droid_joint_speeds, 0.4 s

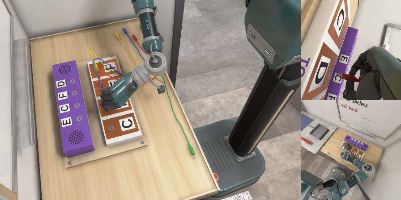R joints 85 40 -121 116 -8 -67 43, 588 -98 73, 75 -47 -47, 55 83 4, 1, tips 17 34 106, 19 56 108, 7 45 63, -10 43 56, -22 42 50. Torso joints 725. Base. Camera 618 459 824, -20 -54 -82, -94 35 -1

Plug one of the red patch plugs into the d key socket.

[-0.02, -0.01, 0.00, -0.02, -0.03, 0.00, 0.01, 1.00, 0.000, 0.000, 0.000, 0.000, 0.000, 0.000, 0.000, 0.000, 0.000, 0.000, 0.000, 0.000, 0.000, 0.000, 0.000, 0.000, 0.000, 0.000, 0.000]
